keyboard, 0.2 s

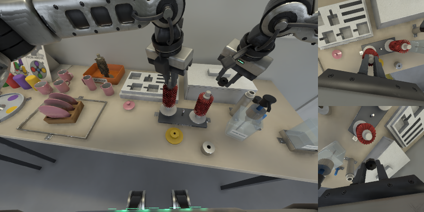R 229 248 327, 1 95 31, -71 -21 67, 29. L 39 237 307, 14 97 21, 82 0 -57, 14. Base. Head -1 50. Camera 434, 0 76 64, 100 0 0

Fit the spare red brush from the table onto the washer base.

R> x14 L> f7 w1 x14
